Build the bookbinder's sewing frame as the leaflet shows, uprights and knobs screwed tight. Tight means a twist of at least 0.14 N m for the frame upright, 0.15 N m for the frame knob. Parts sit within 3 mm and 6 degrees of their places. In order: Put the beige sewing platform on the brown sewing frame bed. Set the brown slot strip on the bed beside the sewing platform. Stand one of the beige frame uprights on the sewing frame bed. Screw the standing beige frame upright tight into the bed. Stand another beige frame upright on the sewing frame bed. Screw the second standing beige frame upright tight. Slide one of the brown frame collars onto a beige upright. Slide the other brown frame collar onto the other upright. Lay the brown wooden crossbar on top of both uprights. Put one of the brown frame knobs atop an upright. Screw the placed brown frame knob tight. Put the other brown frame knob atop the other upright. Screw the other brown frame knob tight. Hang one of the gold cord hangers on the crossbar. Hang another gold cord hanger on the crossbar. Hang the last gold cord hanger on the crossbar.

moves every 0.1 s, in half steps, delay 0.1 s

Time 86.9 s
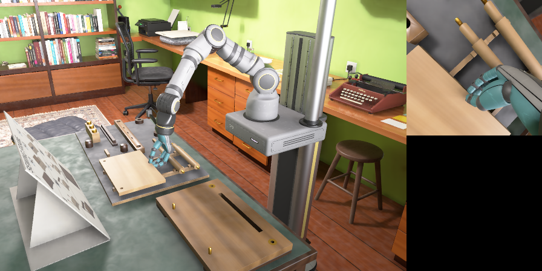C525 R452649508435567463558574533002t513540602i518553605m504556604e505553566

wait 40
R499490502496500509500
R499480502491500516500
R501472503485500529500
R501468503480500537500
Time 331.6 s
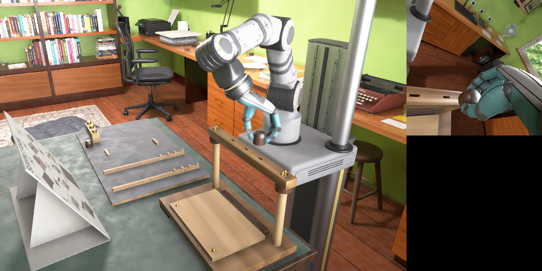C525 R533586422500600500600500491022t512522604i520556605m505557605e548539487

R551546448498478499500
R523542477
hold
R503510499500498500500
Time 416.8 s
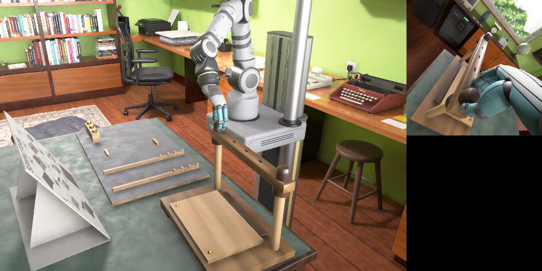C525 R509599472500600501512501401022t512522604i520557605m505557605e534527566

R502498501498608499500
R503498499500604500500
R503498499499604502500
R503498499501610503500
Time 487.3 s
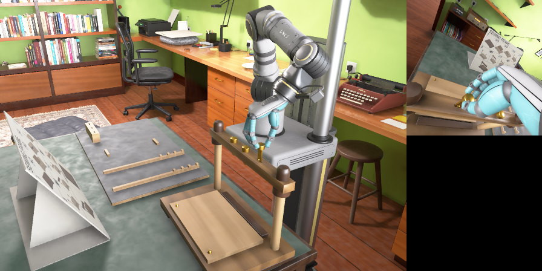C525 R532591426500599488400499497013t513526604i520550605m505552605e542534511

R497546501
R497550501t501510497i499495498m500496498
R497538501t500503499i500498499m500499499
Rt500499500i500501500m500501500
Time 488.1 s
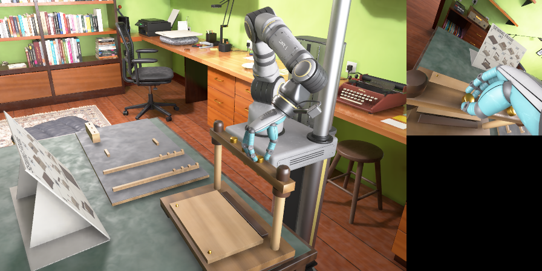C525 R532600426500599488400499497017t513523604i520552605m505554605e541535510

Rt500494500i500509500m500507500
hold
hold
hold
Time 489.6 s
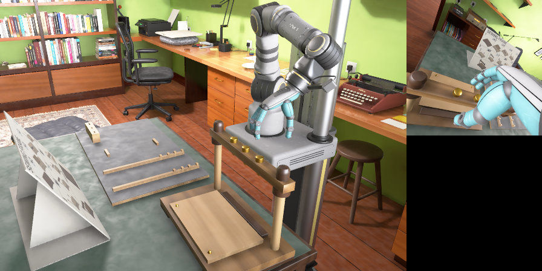C525 R543585432500599487400499497067t512499605i520579605m505579605e549530518

R595456557i500501500
R578464547
R549478533
R525488518
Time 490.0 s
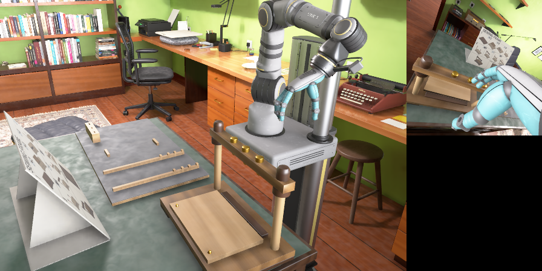C525 R558578441499599487400499497070t512498604i520581605m505580605e554528523

hold
hold
hold
hold
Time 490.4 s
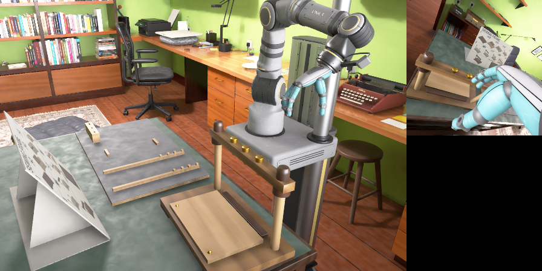C525 R560577442500599488400499497070t512498604i520581605m505580605e554528523

hold
hold
hold
hold
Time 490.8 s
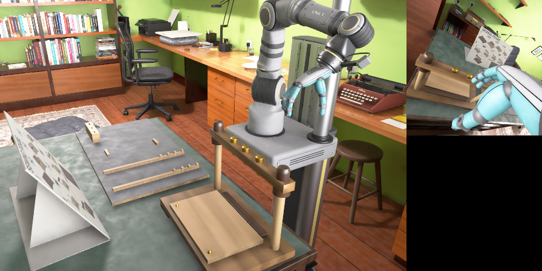C525 R560577442500599488400499497070t512498604i520581605m505580605e554528523

hold
hold
hold
hold
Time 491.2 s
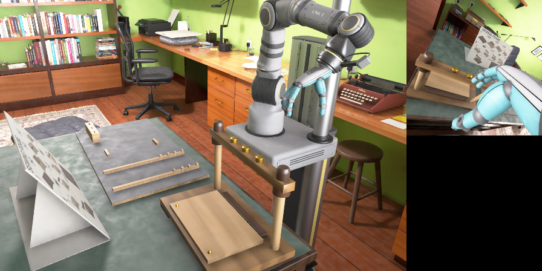C525 R560577442500599488400499497070t512498604i520581605m505580605e554528523

done
